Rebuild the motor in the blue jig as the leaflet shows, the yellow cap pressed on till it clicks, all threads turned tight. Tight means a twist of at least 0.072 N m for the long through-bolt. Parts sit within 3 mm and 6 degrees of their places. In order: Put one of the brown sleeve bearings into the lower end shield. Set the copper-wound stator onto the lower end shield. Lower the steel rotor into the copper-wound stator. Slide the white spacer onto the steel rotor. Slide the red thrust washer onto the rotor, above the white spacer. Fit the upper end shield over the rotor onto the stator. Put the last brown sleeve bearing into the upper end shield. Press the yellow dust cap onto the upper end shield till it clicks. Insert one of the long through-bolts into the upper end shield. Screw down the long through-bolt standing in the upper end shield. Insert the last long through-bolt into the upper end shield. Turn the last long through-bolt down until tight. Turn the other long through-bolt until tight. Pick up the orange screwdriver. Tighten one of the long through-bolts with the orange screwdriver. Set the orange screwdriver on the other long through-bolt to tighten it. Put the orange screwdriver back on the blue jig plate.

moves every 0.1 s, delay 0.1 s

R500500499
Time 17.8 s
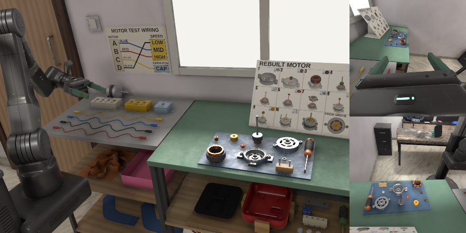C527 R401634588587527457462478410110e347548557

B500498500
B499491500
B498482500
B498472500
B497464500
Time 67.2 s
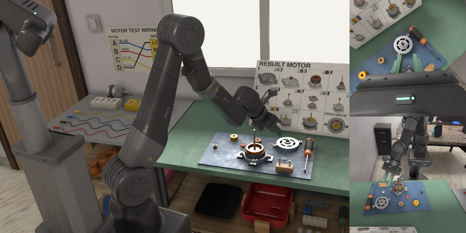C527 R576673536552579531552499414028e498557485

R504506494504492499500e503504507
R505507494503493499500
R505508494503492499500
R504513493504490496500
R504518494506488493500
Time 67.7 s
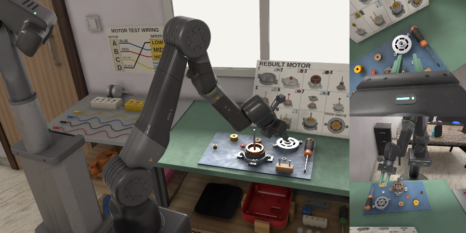C527 R579677532546576545566505425028e503561485

R504521496505489492500
R503520497503492492500
R501521498501495494500
R500522499500497497500
R499517499500498499500
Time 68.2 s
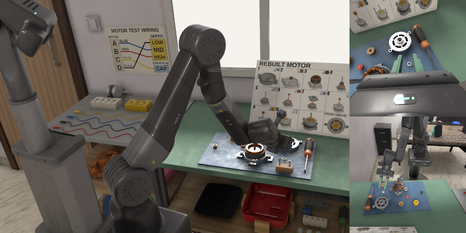C527 R581689531547568557577501436028e513569489

R498510499
R499504499
R499501500
hold
hold
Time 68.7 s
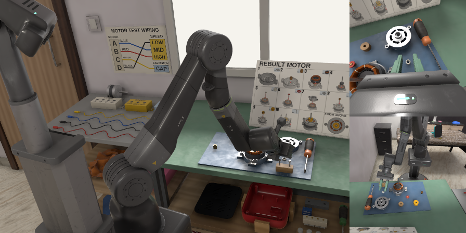C527 R581693531546568557577500437028e515571490

hold
hold
hold
R498498500
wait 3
R499505499
R498510499
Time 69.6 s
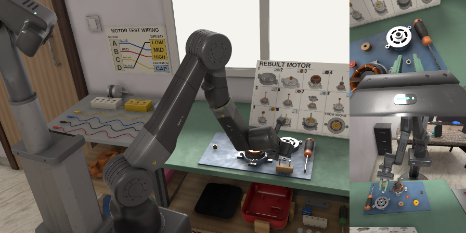C527 R581693531546568557577500437028e515572490

R498510499
R498506500
hold
R499500500
hold
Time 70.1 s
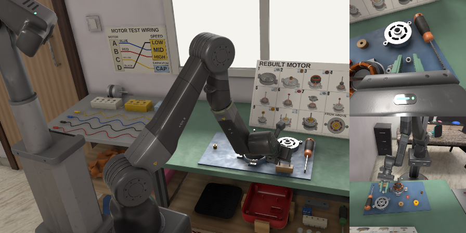C527 R581697531546568557577500437028e517574492

R499499500500500500481
hold
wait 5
R499499499
hold
hold
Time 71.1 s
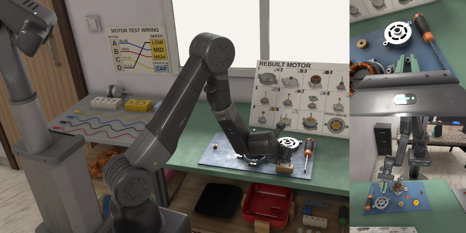C527 R581697531546568557577500437014e517574492

hold
R498486500
R497471500
R491457501500497500500
R484450504500495500500
R474449507500492500500
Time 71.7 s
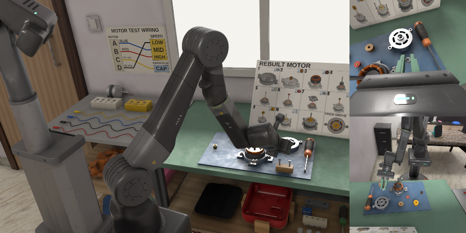C527 R579684531545568558579500439014e507563485

R465453509500489500500
R459459510500489500500
R456466510500490500500
R462478509501493500500
R472489507501496500500
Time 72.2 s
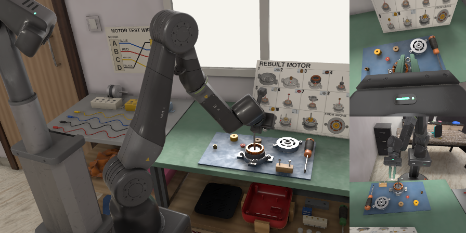C527 R560662536535568564588499453014e488550476

R485499504
R494505501
R499505500
hold
hold
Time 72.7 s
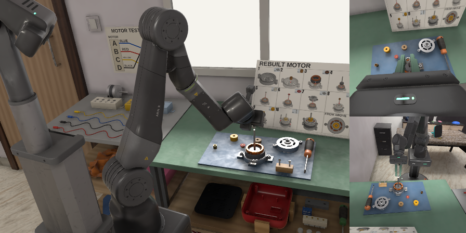C527 R554663538533568566589500455014e487550477

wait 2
R499501500
R499502500
R499503501
R499503500
R499504500
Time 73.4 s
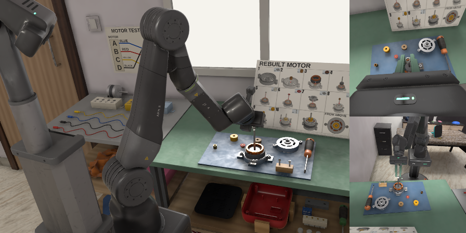C527 R554664538533568566589500455014e488550478

R499503500
R499503500
R499503499
R499503499
hold
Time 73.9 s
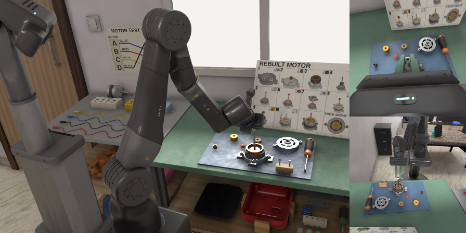C527 R554666538533568566589500455014e489551479

hold
hold
R499510500
R499522500
R500531500
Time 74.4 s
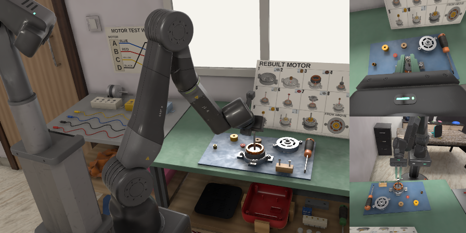C527 R554671538533568566589500455014e492553482

R500534500
R499532500
R499527500499500500500
R499518500
R499510499
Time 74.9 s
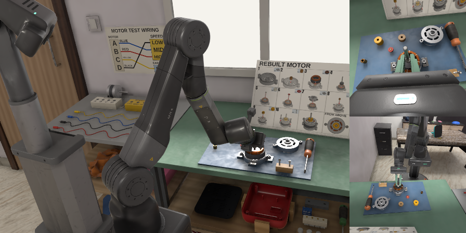C527 R554686538533568565589500455014e502562491

R499504499
hold
hold
R499500500500500500510
R499499500500500500507
hold
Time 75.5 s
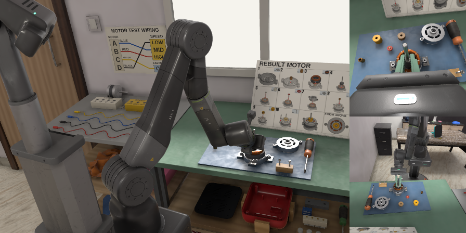C527 R554687538533568566589500455017e502563491

hold
hold
hold
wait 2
R497487494501500499500
R494475489502501498512
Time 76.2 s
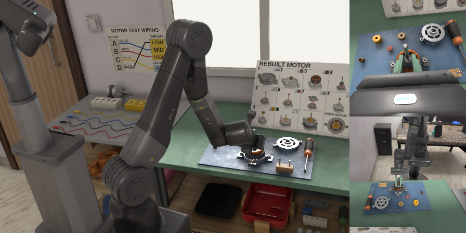C527 R554687538533568566589500455021e501561490

R490464485501503499500
R487462485500504501500
R486467487499505504500
R486477492497506507500
R486488498494506508500
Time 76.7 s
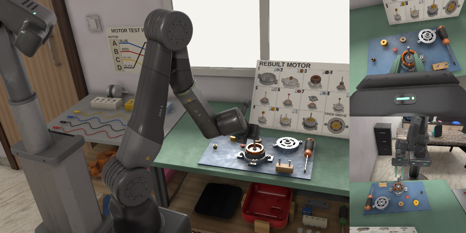C527 R549670531536568563586502449033e485549478

R486497502493506508500
R487503505493506507500
R489507506492506506500
R491511508491507505500
R491513510491509504500
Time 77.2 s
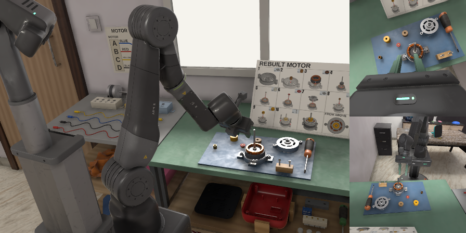C527 R542670533533581549579505439033e481548478

R493512511493510502500
R497509511495509499500
R498509510495508499500e495506521
R496510509495508499500e496505520
R496510509496508498500e503506514
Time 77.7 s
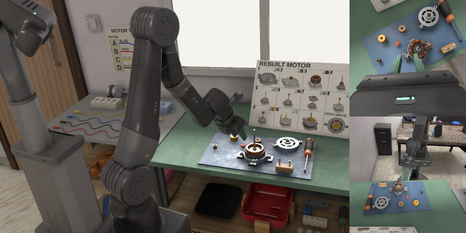C527 R540676539538586534568499426033e480550487

R501507509498508496500e509507509
R502507509499507495500
R501507510500507495500
R502508512502509493500
R505509516505511490500
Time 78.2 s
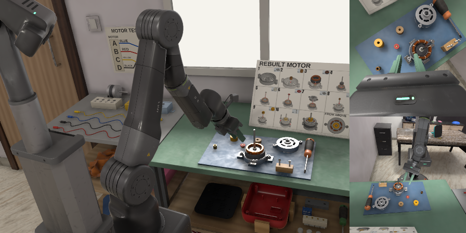C527 R541680544549583525556491418033e484554494

R507510519508511489500
R507508519510509490500
R506508517510507492500
R506508517510505494500
R505511516508503496500
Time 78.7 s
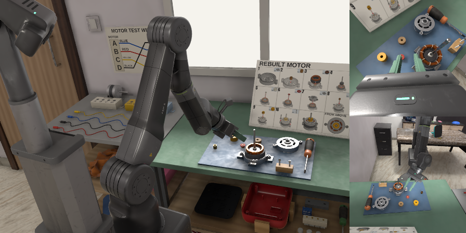C527 R545685554567569526540495409033e491563505

R504514514505502498500
R503514510503501499500
R501510505
R500505501
R499502499
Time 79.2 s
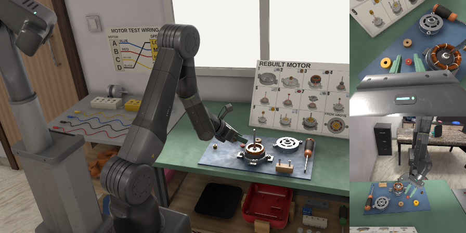C527 R547692560570565529538500407033e495569511

hold
hold
hold
hold
R499505499
R499511499
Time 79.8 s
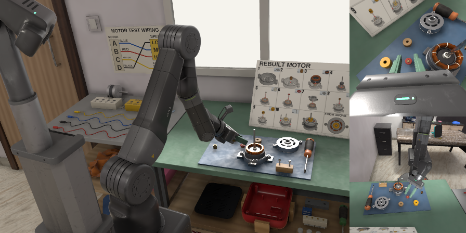C527 R547693559570565529538500407033e495570511

R500511499
R500506499
R499502499
hold
hold
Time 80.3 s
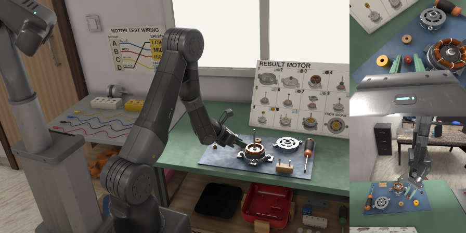C527 R547696559570565529538500407033e497572513

R499499499500500500482
hold
hold
hold
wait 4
R500487500
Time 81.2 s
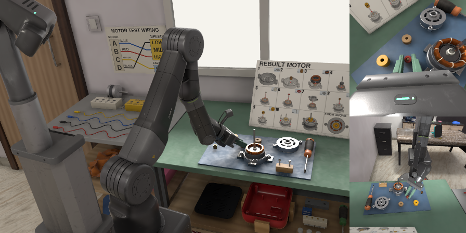C527 R547696559570565529538500407021e497572513

R500473500
R500457498500501500500
R501448495500503499500
R504446486500506499500
R509451476500508500500
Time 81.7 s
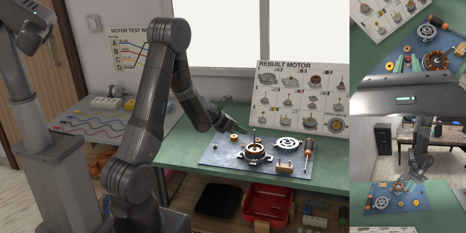C527 R548675557571565526534500406021e485558501

R514460464500509500500
R516471458500508500500
R514485461500505499500
R511495471500503499500
R506503484
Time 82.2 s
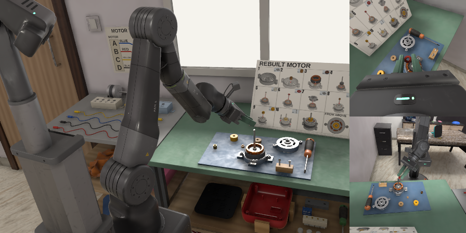C527 R554662538574565518523500403021e480550486

R502505494
R500505499
hold
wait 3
R499500500
R499502500
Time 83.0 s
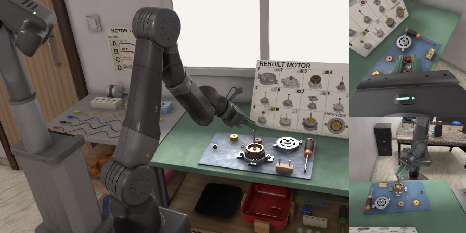C527 R555664537574565518523500403021e482551487

R499504500
R499504499
R499504499
R500505499
R500504499
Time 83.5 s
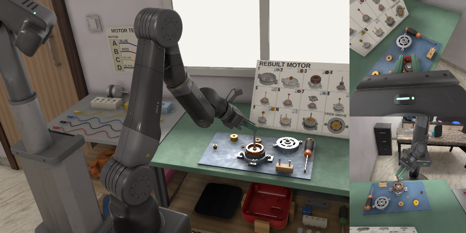C527 R555666537574565518523500403021e483552488

hold
hold
R499499500
hold
R499505500
R499515499
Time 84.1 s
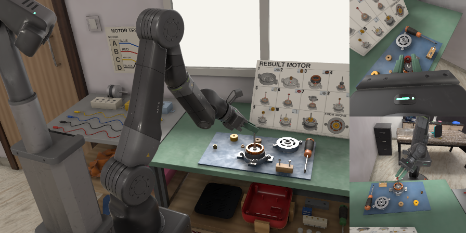C527 R555667537574565518523500403021e484552488

R499524499
R500531500
R500531500
R499527500
R499519499
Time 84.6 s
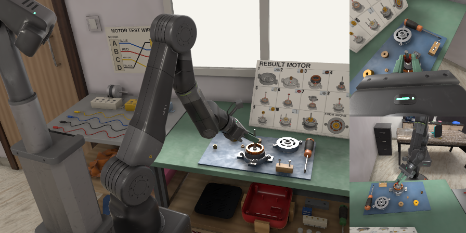C527 R555681537574565517523500403021e495560496

R499512499
R499505499
hold
hold
hold
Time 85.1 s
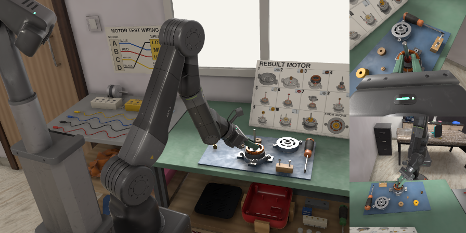C527 R555686537574565518523500403021e497563498

R500500500500500501510
R500499500500500501506
hold
R499499500
hold
hold
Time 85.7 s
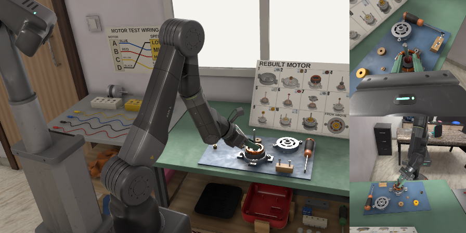C527 R555686537574565518523500403027e497562498

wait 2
R494487498501499498500
R488474497502498497511
R482459497502496497500
R480450499501493498500
R484451502498490500500
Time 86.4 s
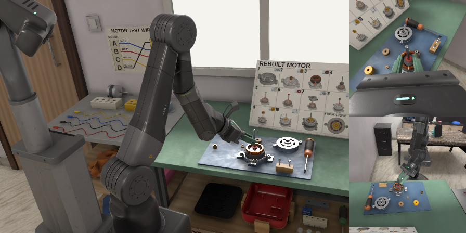C527 R550673536575562522527501404038e485552488

R491460506496487502500
R500475510495487503500
R506488511495489503500
R510497512495490503500
R511502511496491504500
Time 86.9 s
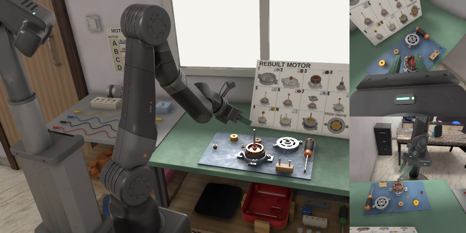C527 R548658541566567532547496412038e477547478

R512506510495490504500
R514507511495489504500
R513506511497489504500
R511505508497490504500
R510505506497491503500
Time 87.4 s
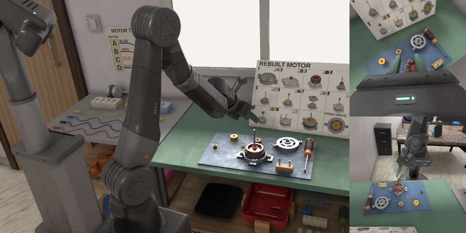C527 R555662546554575538563494423038e484549480

R510505506498491503500e510506507
R510504507499490503500e512507506
R513506507499487503500
R522509507500482503500
R528512508501477504500
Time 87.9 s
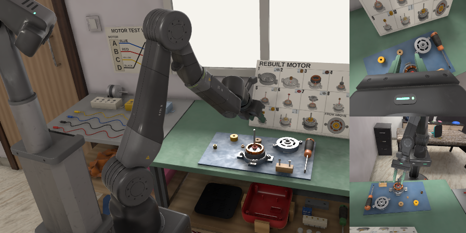C527 R562665550541579546578496438038e493554482

R531512507504475503500
R530511504507475501500
R527509502510476498500
R524509501510479497500
R520509501509483497500
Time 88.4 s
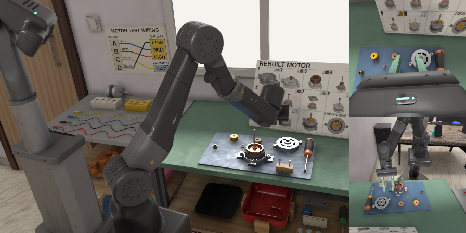C527 R578672552514573566597501477038e514567481

R516511500508487497500
R514515500508489497500
R513520500507490498500
R511524500505493500500
R507524499503496501500
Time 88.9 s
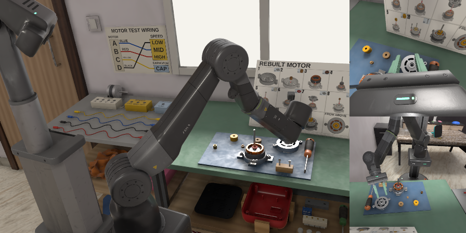C527 R587680552501563578600499500038e529581481

R502518499
R499510500501499500500
hold
R499500500
hold
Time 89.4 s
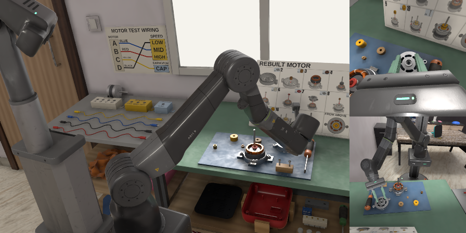C527 R589687552498561579600500503038e532586481

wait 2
R499505499
R500511498
R500511498
R499506499
hold
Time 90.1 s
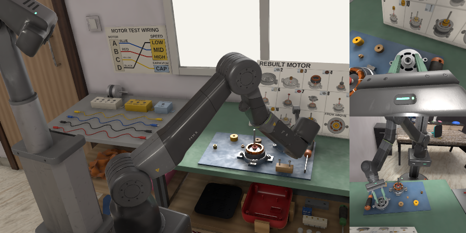C527 R589691552498561579600500503038e534589482

R499500500
R499499500500500500462
hold
hold
hold
hold
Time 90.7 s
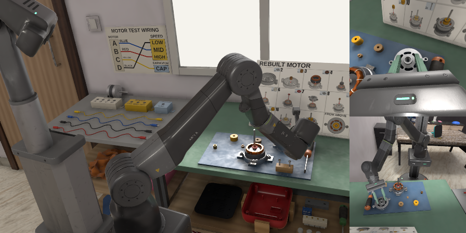C527 R589692552498561579600500503027e534589482

hold
hold
hold
R499487499
R498472499
R494457497500502500500
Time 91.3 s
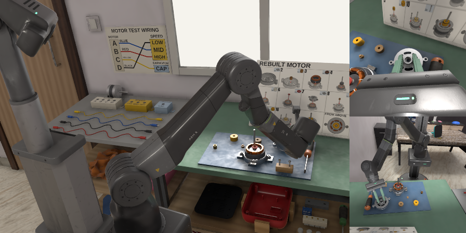C527 R589687552498561579600500503025e532585481

R488449495500506500500
R481447492500511500500
R474451490500514500500
R467459486500516500500
R461467483500517500500
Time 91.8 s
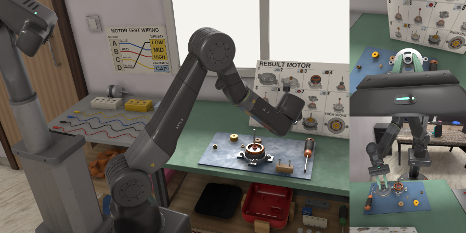C527 R578662547514561578598500482025e510562476

R455474481500517500500
R454481480500516500500
R459492482500512500500
R467503487500507500500
R480514493
